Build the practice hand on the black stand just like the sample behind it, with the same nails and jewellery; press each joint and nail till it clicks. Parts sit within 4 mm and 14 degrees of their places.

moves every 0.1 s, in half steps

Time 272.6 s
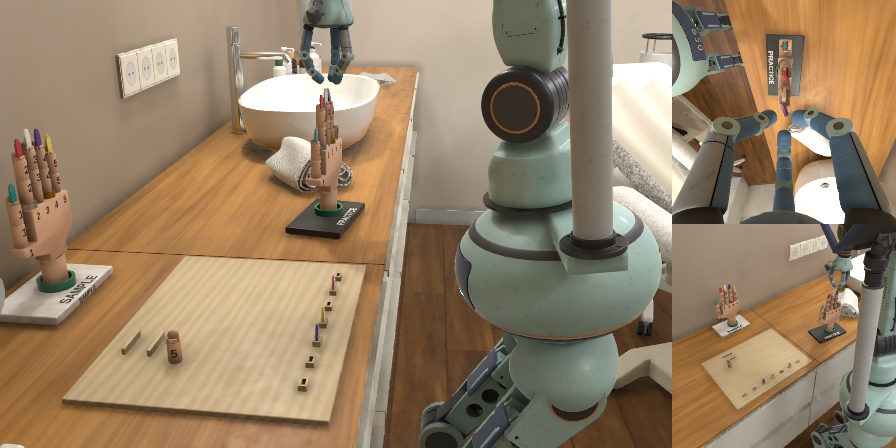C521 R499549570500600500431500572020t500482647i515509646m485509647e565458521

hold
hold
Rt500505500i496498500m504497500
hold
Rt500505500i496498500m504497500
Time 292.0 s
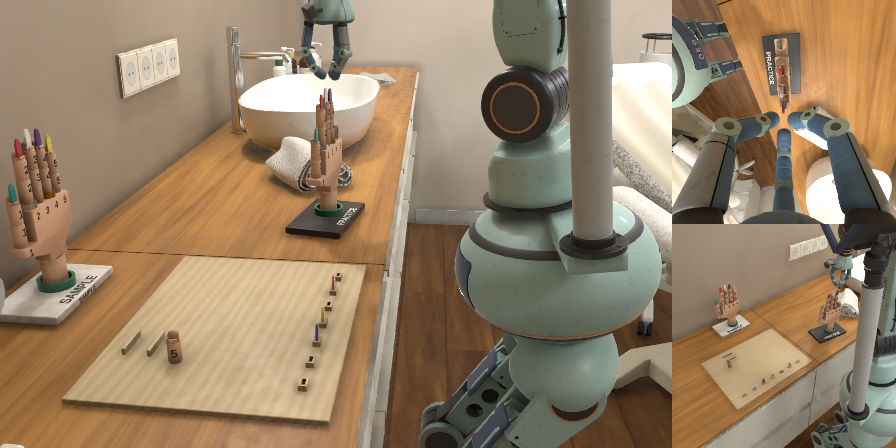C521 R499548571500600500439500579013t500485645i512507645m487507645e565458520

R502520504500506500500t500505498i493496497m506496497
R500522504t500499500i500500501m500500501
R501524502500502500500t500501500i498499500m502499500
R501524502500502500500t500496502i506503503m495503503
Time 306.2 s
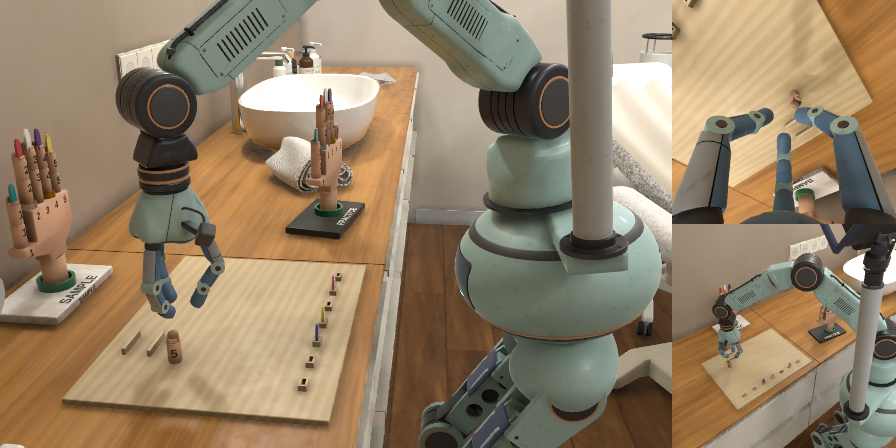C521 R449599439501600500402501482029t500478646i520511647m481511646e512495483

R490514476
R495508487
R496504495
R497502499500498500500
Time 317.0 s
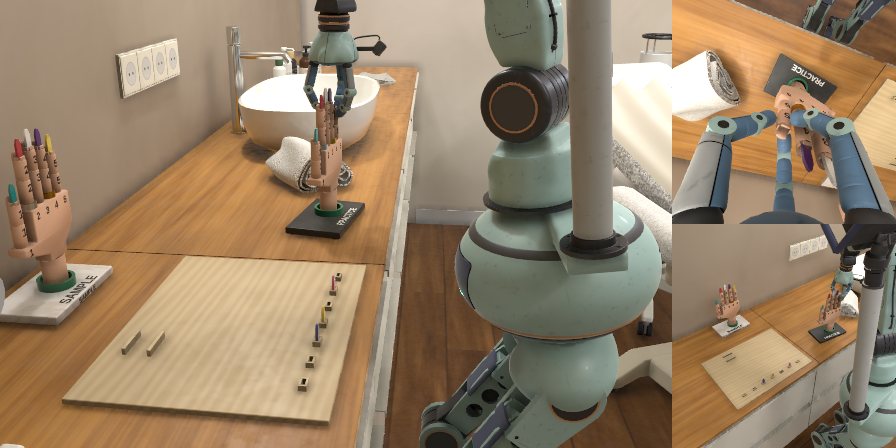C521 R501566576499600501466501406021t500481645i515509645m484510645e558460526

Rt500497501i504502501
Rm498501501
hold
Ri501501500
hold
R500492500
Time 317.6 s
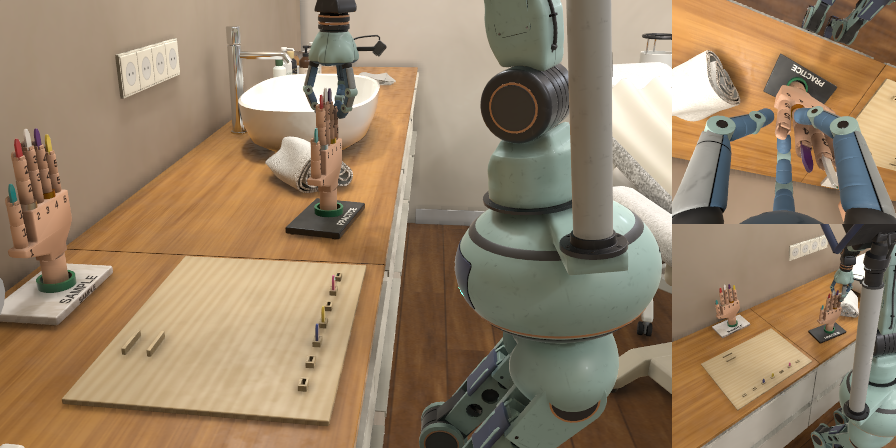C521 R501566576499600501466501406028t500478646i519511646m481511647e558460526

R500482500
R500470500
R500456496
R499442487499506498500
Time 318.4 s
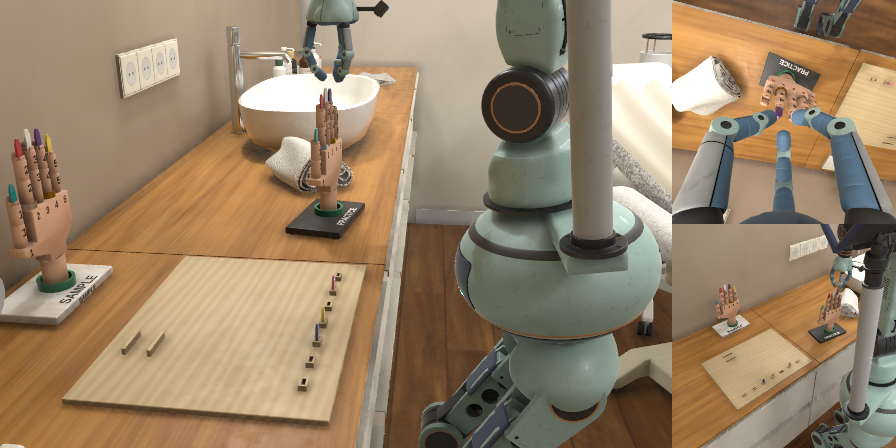C521 R500546566500600502454501411020t500482646i516510646m484509647e569458518

R496488402497536499500t500507497i491495496m510495495
R497508395496540500500t500502500i498499500m501500500
R496526393496544500500t500505498i492495496m508496496
R497540395496548500500t500510495i487492492m514492492
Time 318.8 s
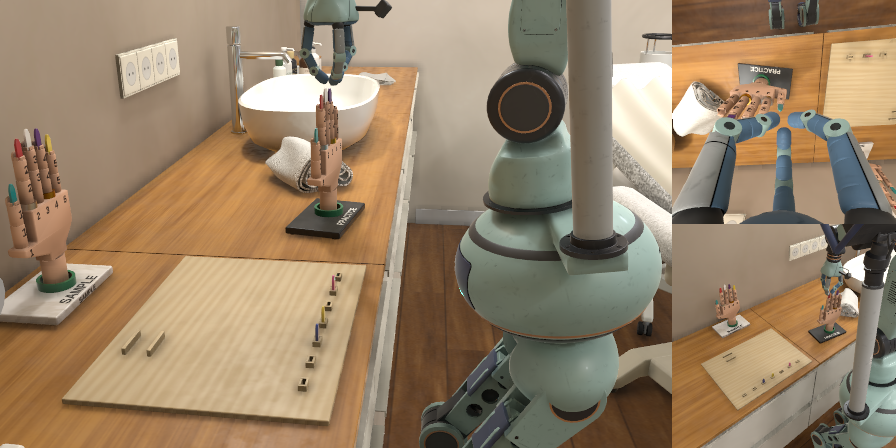C521 R500546544500600501430501429010t500486645i511507645m489506645e578457516

R497550395496552500500t500498502i503501502m497502502
R498554401498552501500t500495503
R496558402498552501500
R496560404496552502500
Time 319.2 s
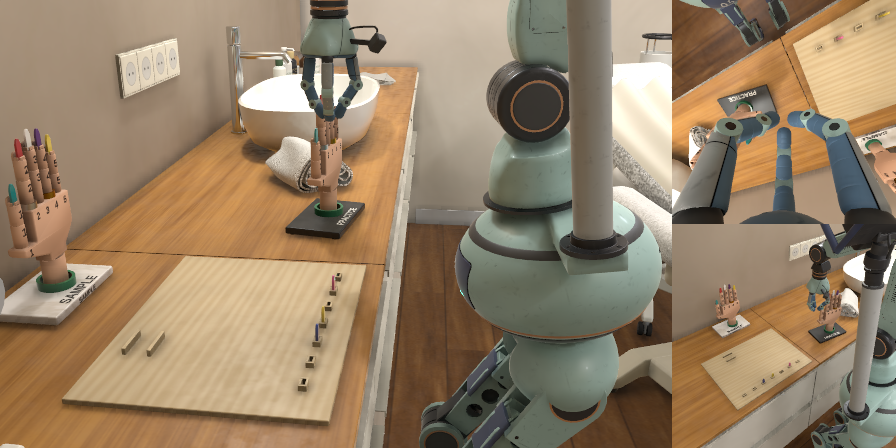C521 R499558522500600502408501461013t500485646i513507646m488507646e577457520

R496564404496556500500
R497566406497556499500
R498568408498554501500
R498570408496552502500
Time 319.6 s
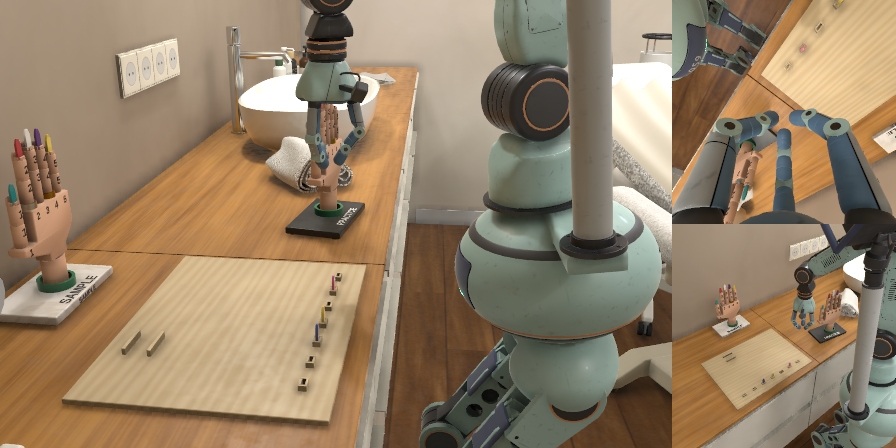C521 R498572501500600502400500502015t500484646i514508647m487508647e565458520

R497570410496550502500
R498572408496548502500
R496572408498544501500
R497568415497540499500
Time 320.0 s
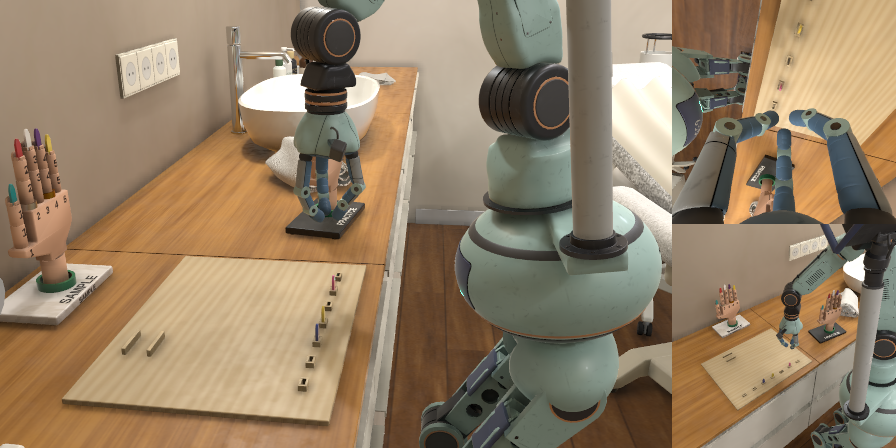C521 R497587482500600501407499537015t500484646i514508647m487508647e550462512

R498568418496536500500
R499562425496530502500
R499554435498524501500
R500544448498518501500
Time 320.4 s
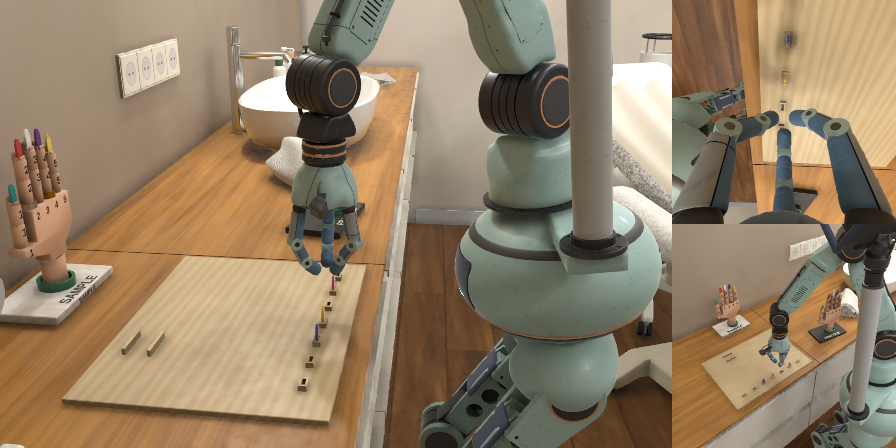C521 R496600465500600501418500557015t500484646i514508647m487508647e537469500

R500532463498512501500
R499520477
R501512487498502501500
hold
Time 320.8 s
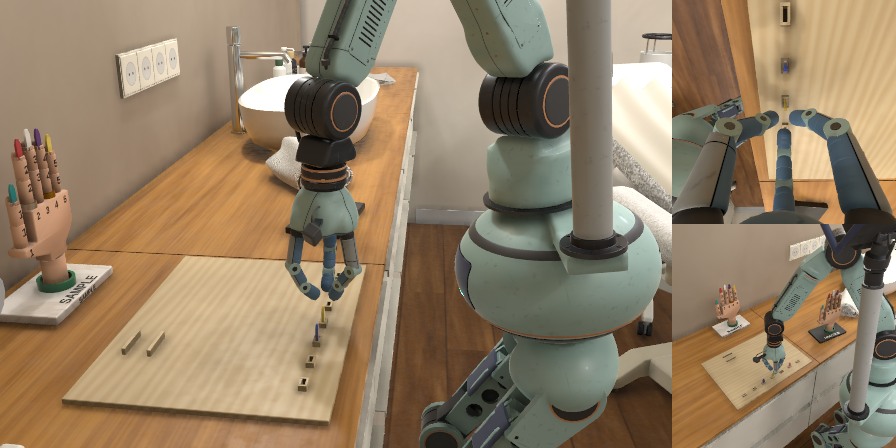C521 R496605459500600500422500562015t500484646i514508647m487508647e534472495

hold
R500500500
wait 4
R499502498
R497504499
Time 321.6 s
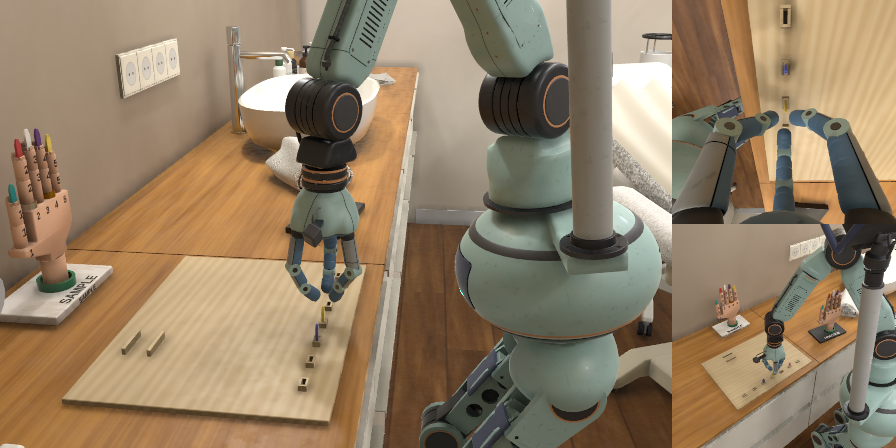C521 R496605459500600500422500562015t500484646i514508647m487508647e534472495

R497508499
R497514497
R497520497
R497522499
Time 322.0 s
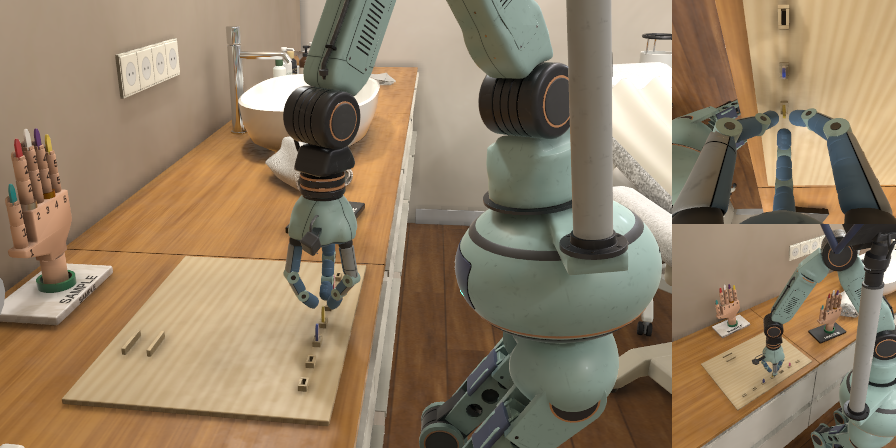C521 R496608459500600500422500562015t500484646i514508647m487508647e531474493

R498518501
R498512501
R500506500
hold
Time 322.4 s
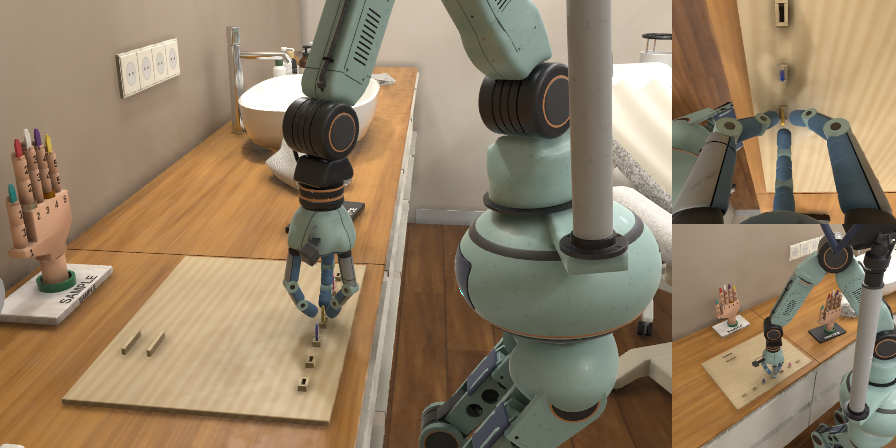C521 R495611459500600500422500562015t500484646i514508647m487508647e530475492

hold
Rt500505500i495498500m504497500
hold
Rt500505500i495497500m505497500
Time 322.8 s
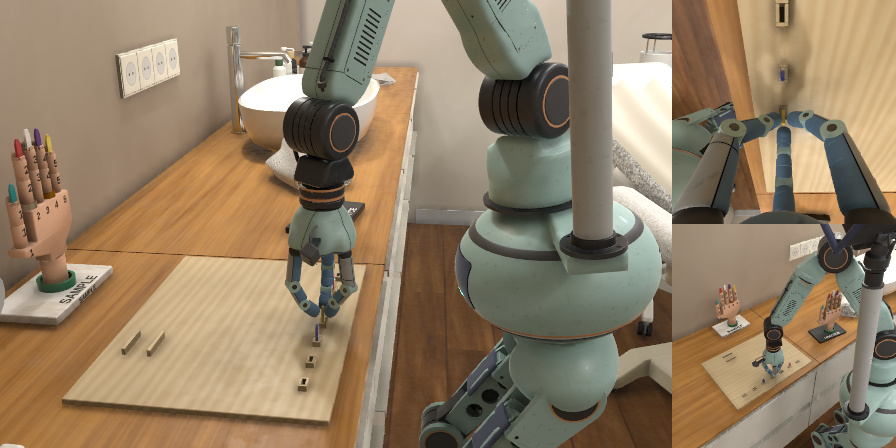C521 R496611459500600500422500562008t500489646i510506647m490506647e530475492

Rt500505500i495497500m505497500
Rt500505500i495497500m505497500
Rt500499500i499499500m505497500
Rt500503498i495496496m504498497
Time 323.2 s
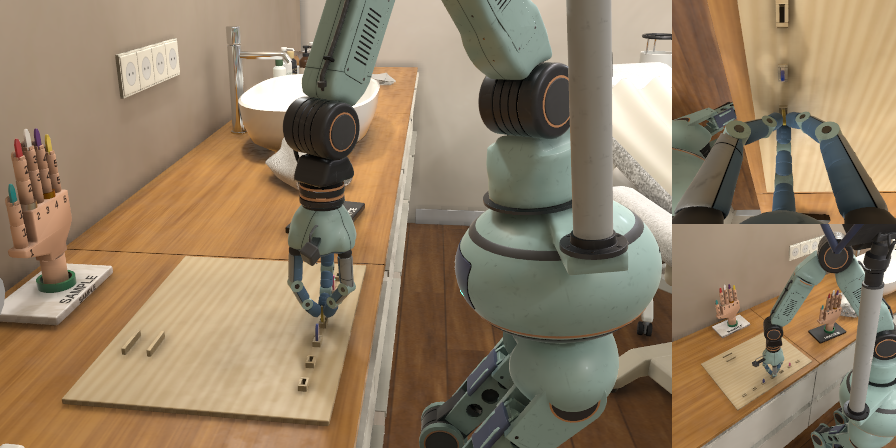C521 R496611459500600500422500562002t500491647i508505648m493504648e530475492

Rt500506496i491494494m507496495
Rt500506497i493496495m504498496
Ri494496496
hold
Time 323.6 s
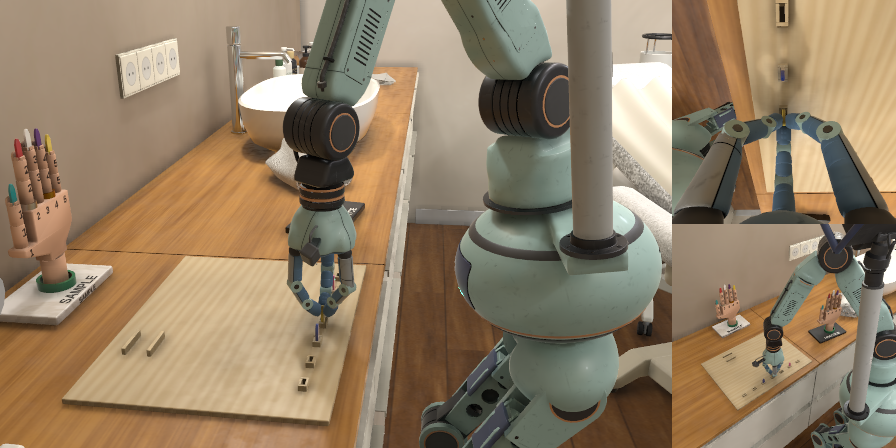C521 R496611459500600500422500562001t500491646i508505647m494503646e530475492

hold
R500496500
R498490501
R496478506
R490466513
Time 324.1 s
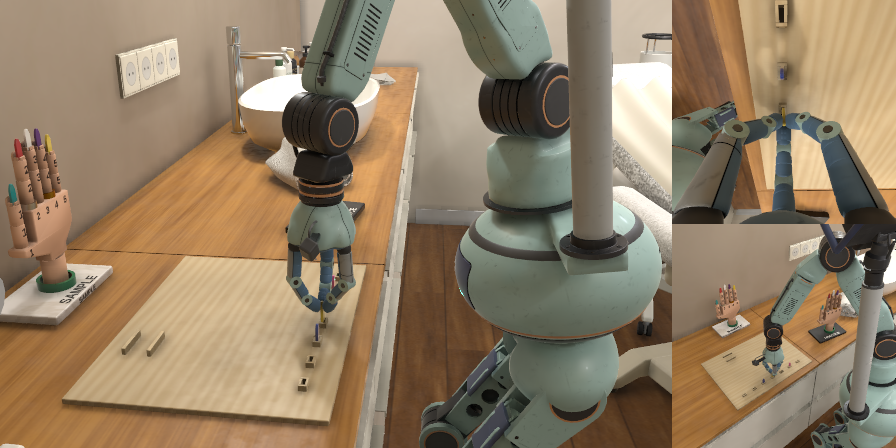C521 R495609459500600500422500562001t500491646i508505647m494503646e531474493

R486450528
R484436544500502500500
R484428559
R485422572502502499500t500506497i494494496m505498498
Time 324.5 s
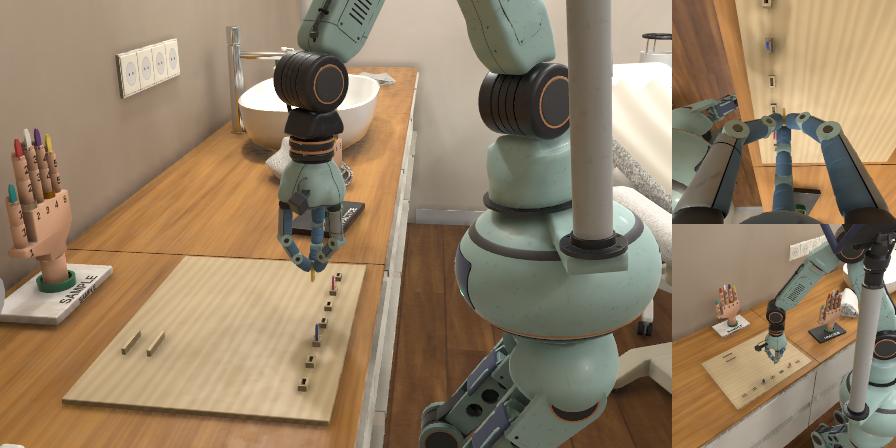C521 R492595468499600499422500563001t500491646i508505647m494503646e539467503

R488422579502504499500i493493495m505497497
R491422582t500507497m506497497
R494422585502504499500
R497422586
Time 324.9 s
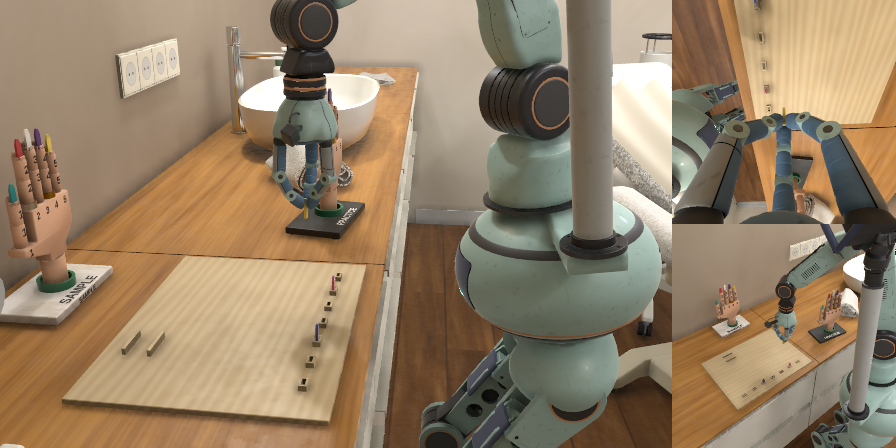C521 R490578486499600499424500565000t500491646i508504646m494503646e552461515

R498424588502504499500m505497497
R498428588502504499500
R499428590502504499500
R501428591504504498500
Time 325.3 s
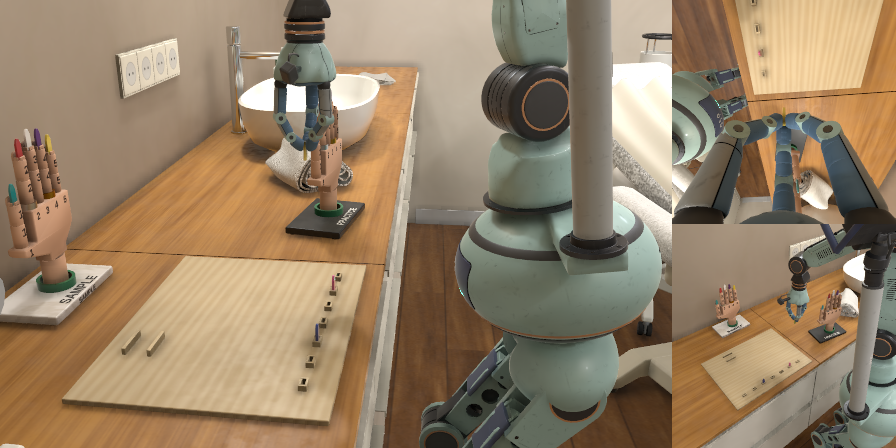C521 R490561505499600499426500567000t500491646i508504646m494503646e566458520

R502432592504504498500
R503432594502504499500
R504436596502506499500
R504440598
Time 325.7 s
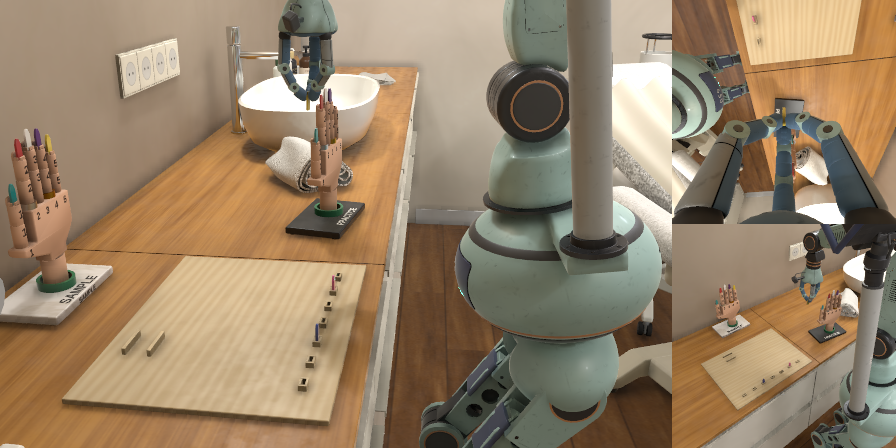C521 R491546526499600499428501570000t500491646i508504646m494503646e573457519

R505444600504504498500
R508448603504504498500
R510458606502504499500
R513468609502504499500
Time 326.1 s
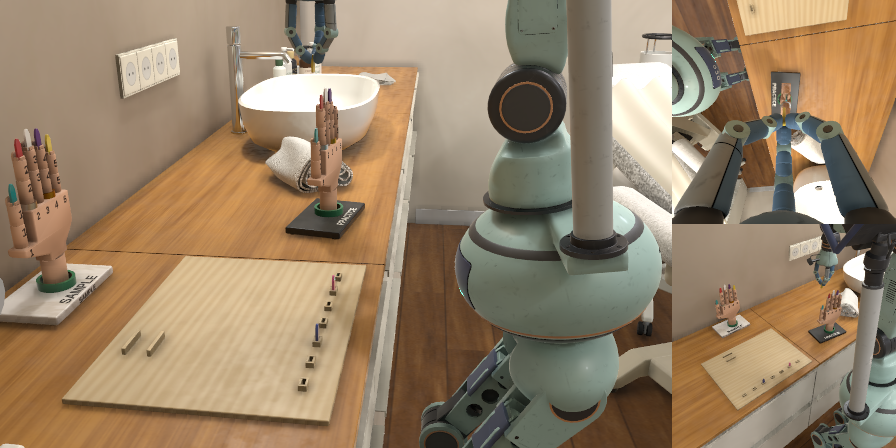C521 R493535548499600499430500571000t500491646i508504646m494503646e573457517

R517490608504504498500t500507496i493492495m504497498
R519510603504504498500
R520534585
R521554569502504499500
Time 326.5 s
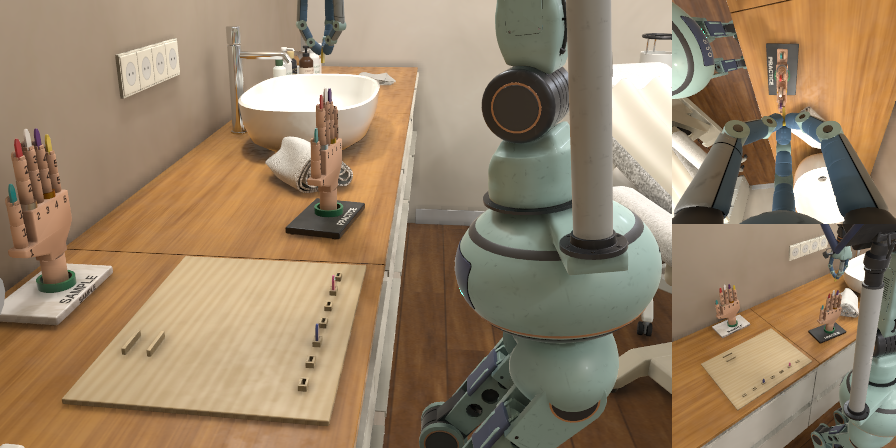C521 R496535567500600499432500573000t500491646i508504646m494503646e566458519

R518564549
R514564529
R511554515
R508540508
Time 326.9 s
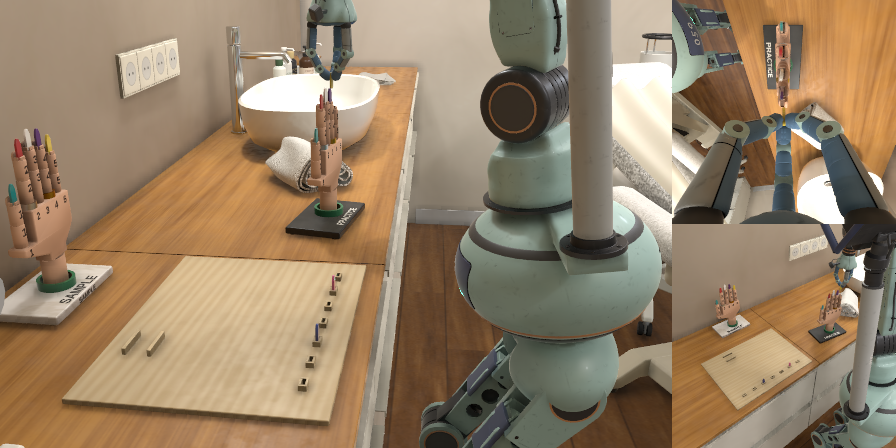C521 R500549576500600499433501574000t500491646i508504646m494503646e562459523

R505526502t500506497i494493496m502499499
R503516501502502499500t500505497i495494496m501500499
hold
R500504500t500506497
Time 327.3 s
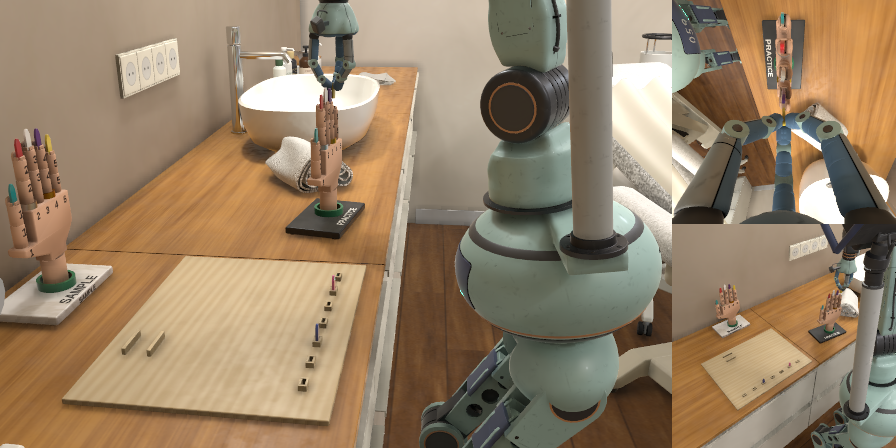C521 R501553577500600500433500575001t500491646i508504646m493504646e562459523

Rm502499499
hold
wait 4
R500502500
R500504500503498501500
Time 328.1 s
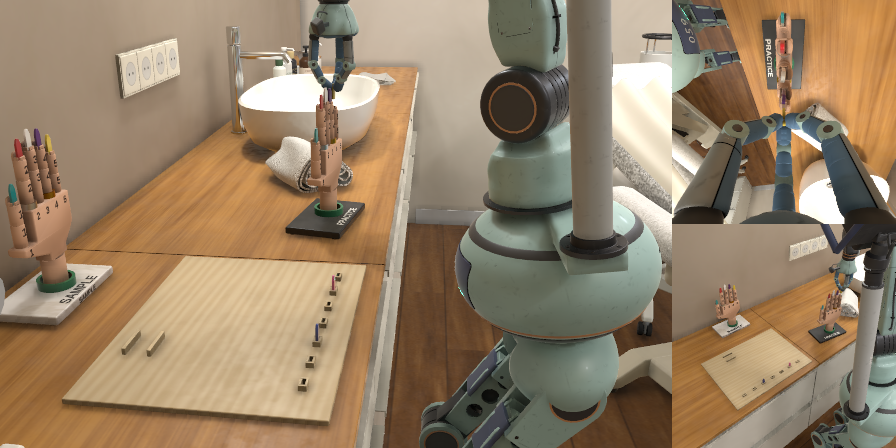C521 R501554577500600500433500575001t500491646i508504646m493504646e562459523

R500506500504498500500
R502510499504500498500
R502512499504500498500
R501514502
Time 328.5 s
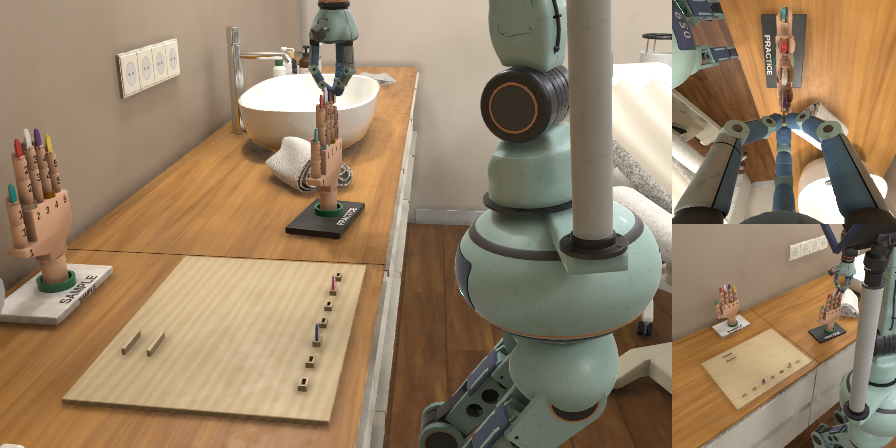C521 R501556577501600503433498574001t500491646i508504646m493504646e562459523

R500514500
R500510500
R500506500
hold
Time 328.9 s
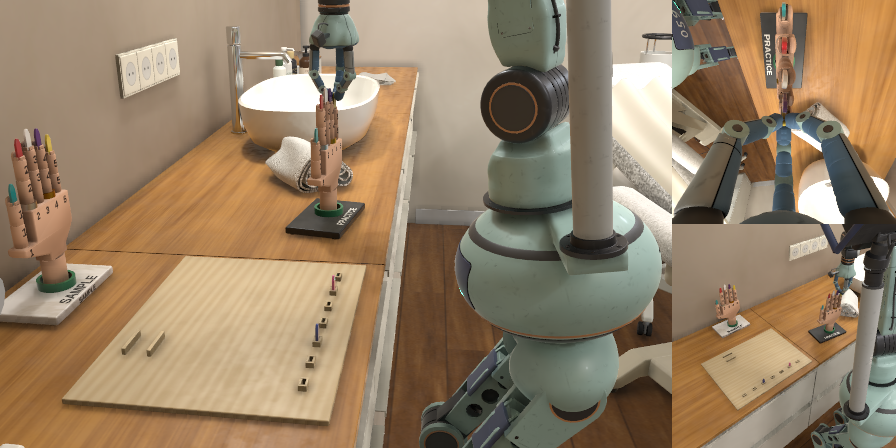C521 R501558577501600503433498574001t500491646i508504646m493504646e561459524

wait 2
Rt500503499i497497499m501499500
Rt500501500i499500500m501500500
Rt500498500i502501500m498501500
Rt500496499i504502499m496502499
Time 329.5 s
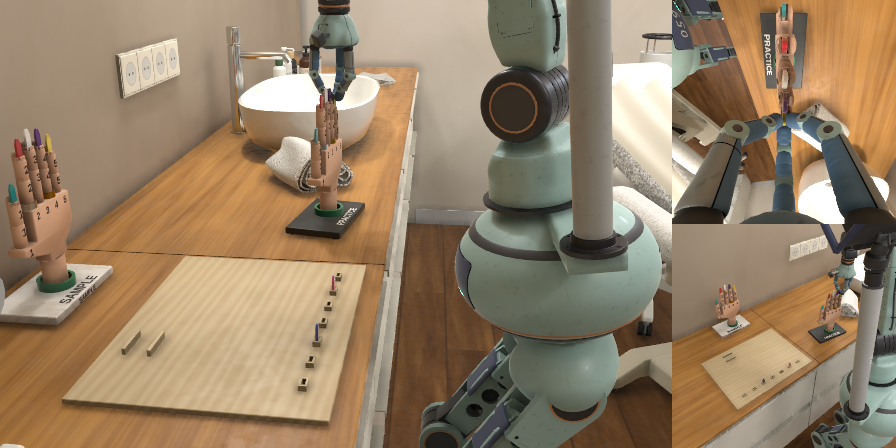C521 R501558577501600503433498574003t500490647i509506647m493504647e561459524

Rt500494499i505502499m493504499
Rt500494500i505502500m494503500
Rt500497501
Ri501501501m498501501
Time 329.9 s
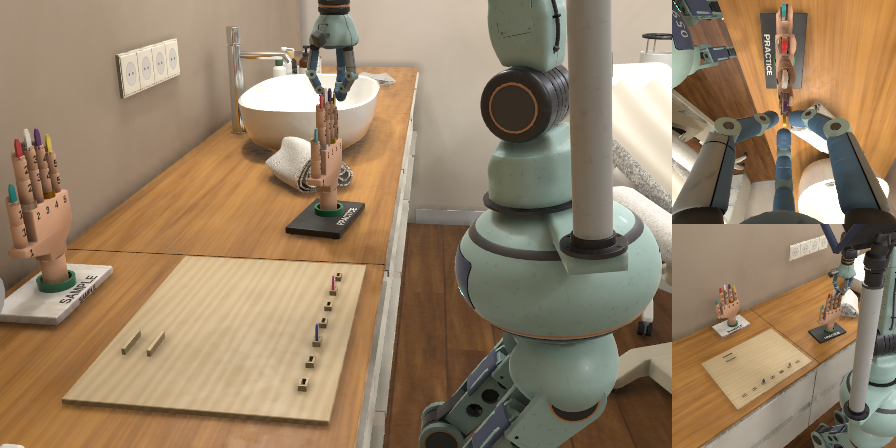C521 R501558577501600503433498574015t500484646i514508646m487507646e561459524

R500494500
R499484498
R498476496496500502500
R498474494494500500500
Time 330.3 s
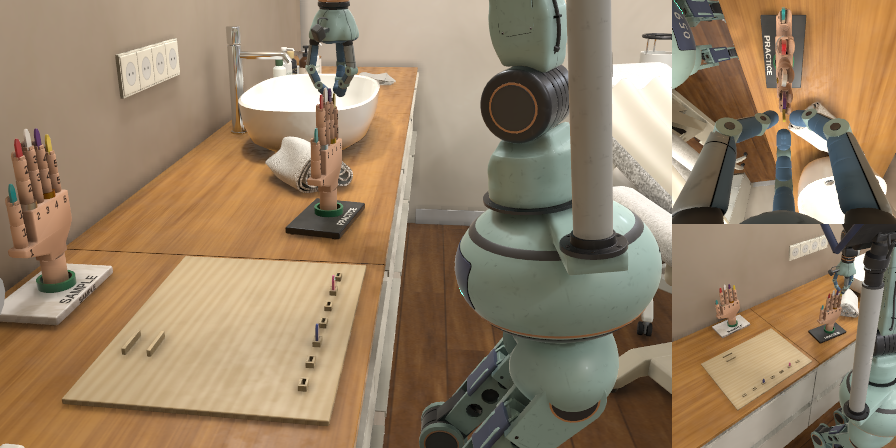C521 R501555576500600502433498574016t500484647i514508647m486508646e562459523

R497480497494500500500
hold
hold
hold
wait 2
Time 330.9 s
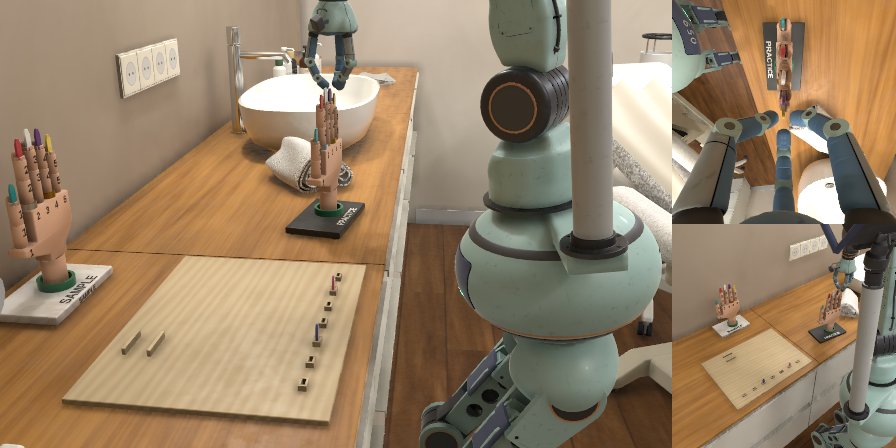C521 R501552576500600500433500574016t500484647i514508647m486508646e562459523

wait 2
Rt500505500i495497499m504498500
hold
Rt500505500i495497500m504498500
Rt500505500i496497500m504498500
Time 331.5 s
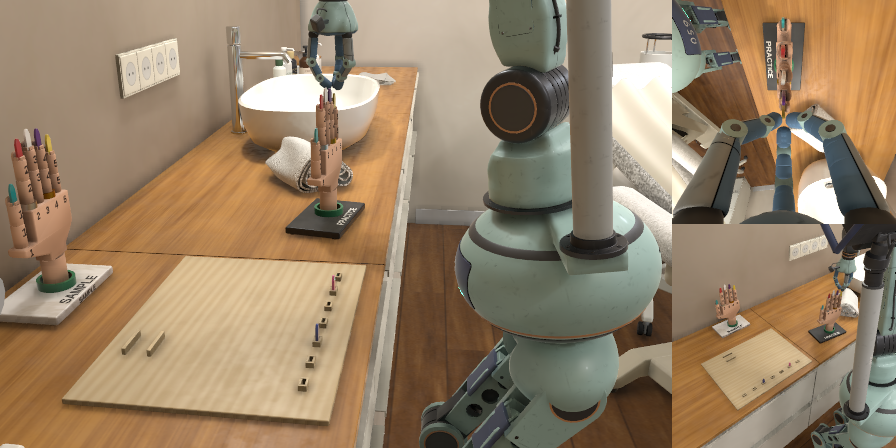C521 R501552576500600500433500574006t500489647i509505647m490506647e562459523

Rt500505500i496498500m504498500
Rt500505500i495497500m504498500
Rt500504500m505497500
R499504498t500503498i497498498m503498498
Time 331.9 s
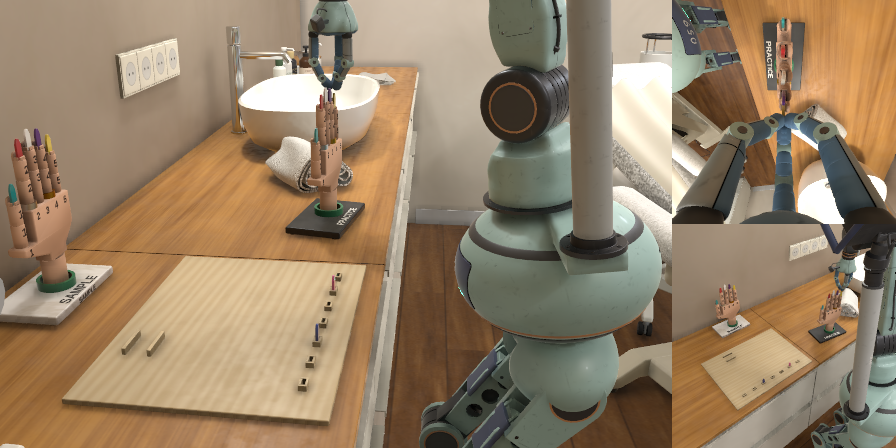C521 R501553576500600500433500574000t500493648i507504648m493504648e562459523

R501510497t500506497i493496496m506496497
R502516499m506496496
R500518500t500506498
R500518500
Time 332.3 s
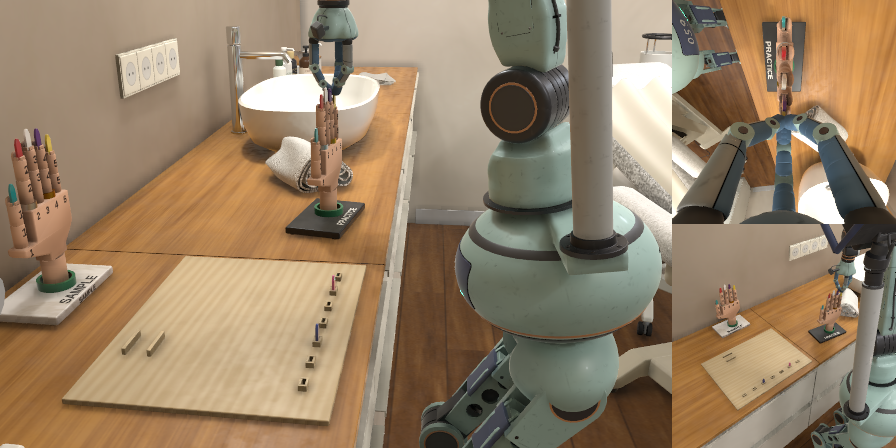C521 R501555576500600500433500574000t500495647i505504647m494503646e561459523

R500518500t500507497i492495495m507496496
R500518500
R500512500
R500502500
R500488500t500503498i496497498m504498498
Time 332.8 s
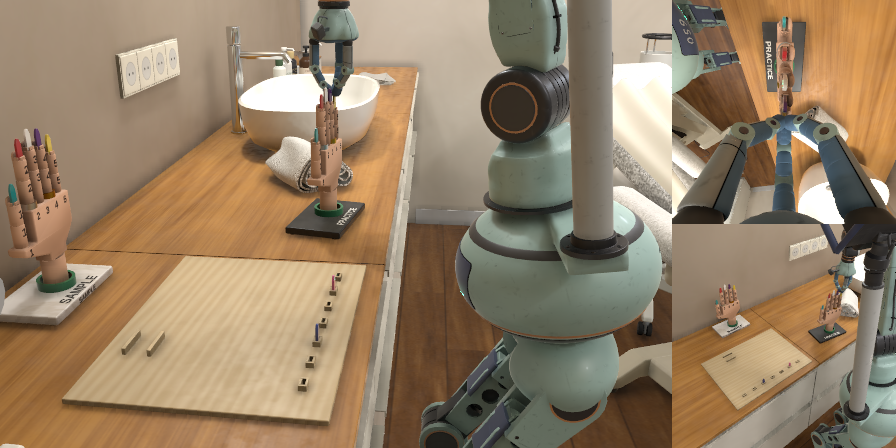C521 R501556576500600500433500574000t500495647i505504647m494503646e561459523

R500474500t500499500i500499500m501500500
R500468500t500488500i510505500m489506500
R500474500t500489499m491505500
R500484500i508504499
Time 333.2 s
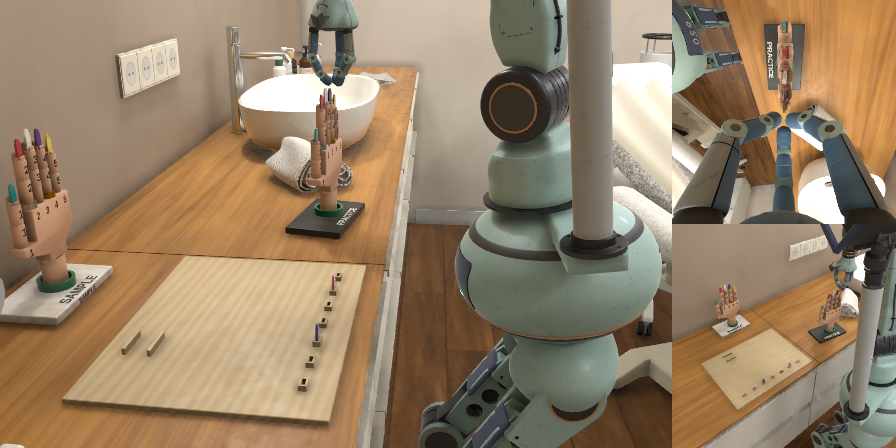C521 R501550576500600500433500574012t500486647i511507647m488507646e563459522

hold
hold
hold
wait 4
R500492500
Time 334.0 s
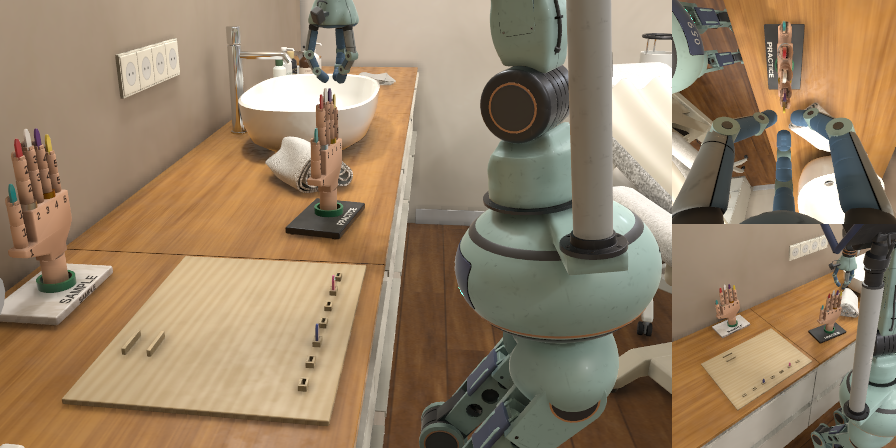C521 R501549576500600500433500574019t500482646i515509646m485509646e563458522

R500482500
R505476496
R511472491t500494500i506503500m494503500
R519468488t500482500i516509500m484509500
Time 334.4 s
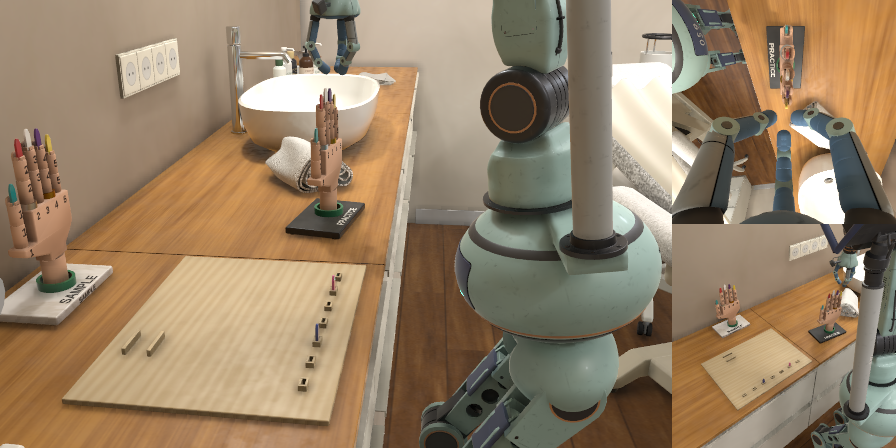C521 R502544575500600500433500574021t500481646i516509646m484509646e566458520

R523470484t500479500i519511500m482511500
R526476480
R530480479
R530480479m497502500
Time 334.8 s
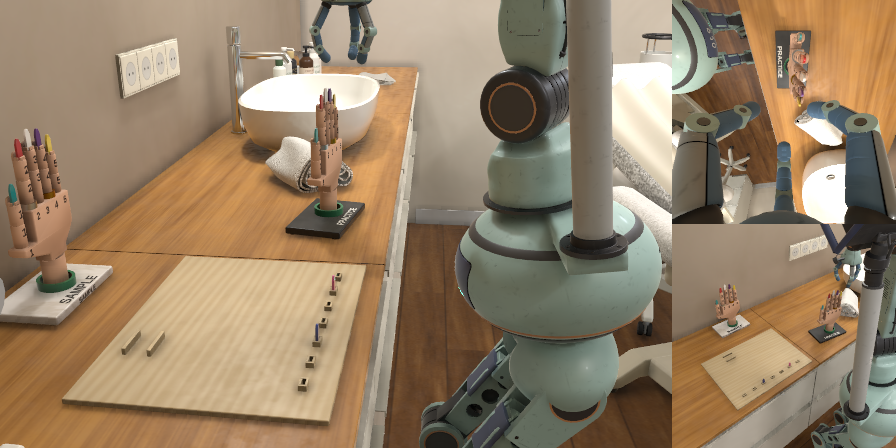C521 R508539571500600500433500574062t500461646i534520646m467519647e572457515

R530480479
R526484480
R522488484
R515490489
